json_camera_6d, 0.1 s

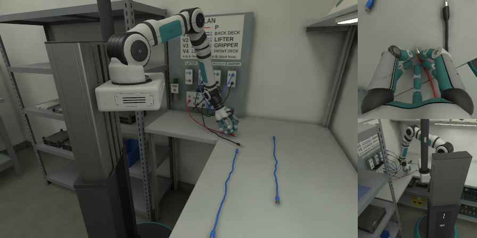R 311 67 1148, 49 87 9, -75 37 54, 25, tips 0 -21 145, 18 -6 144, 11 16 144, -12 16 144, -19 -6 144. Base. Camera 530, -2 -93 -37
{"arm": {"position": [0.311, 0.067, 1.148], "rotation": [-0.438, 0.336, -0.834, -0.752, 0.371, 0.545], "gripper": 0.025, "thumb": [0.000, -0.021, 0.145], "index": [0.018, -0.006, 0.144], "middle": [0.011, 0.016, 0.144], "ring": [-0.012, 0.016, 0.144], "little": [-0.019, -0.006, 0.144]}, "base": [0.000, 0.000, 0.000]}

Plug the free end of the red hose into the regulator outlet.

{"arm": {"position": [0.312, 0.075, 1.151], "rotation": [-0.437, 0.338, -0.833, -0.752, 0.371, 0.545], "gripper": 0.033, "thumb": [0.000, -0.024, 0.147], "index": [0.024, -0.007, 0.147], "middle": [0.015, 0.020, 0.147], "ring": [-0.015, 0.020, 0.146], "little": [-0.024, -0.008, 0.147]}, "base": [0.000, 0.000, 0.000]}
